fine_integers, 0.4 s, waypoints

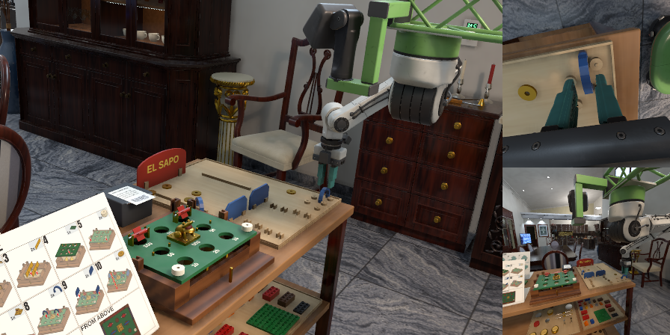R 648 -295 72, 0 0 -100, -100 0 0, 27. Base. Camera -2 1268 720, 48 -80 -35, -84 -54 8
64782,-29454,7169,22201,-22207,-76,2654,0,0,0

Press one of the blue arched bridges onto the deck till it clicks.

64815,-29497,4309,22206,-22203,-55,2654,-17,12,1
